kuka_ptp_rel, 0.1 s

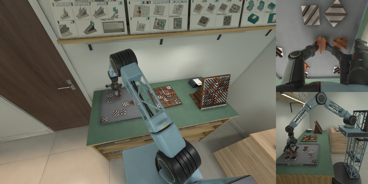R joints -19 57 -5 80 6 43 20, 819 221 62, 0 0 -100, 99 -13 0, 21, tips 0 -23 176, 30 109 170, 0 22 178, -30 107 171. Torso joints 649. Base. Head -14 47. Camera 18 184 920, 66 -17 -73, -24 -97 0

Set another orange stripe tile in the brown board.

PTP_REL {A1 0.86, A2 -0.91, A3 -0.18, A4 0.89, A5 0.28, A6 0.30, A7 0.01}
GRIP(6.4)
SET_index({index_x 0.0, index_y -4.5, index_z 2.4})
SET_ring({ring_x 0.0, ring_y -4.2, ring_z 3.0})
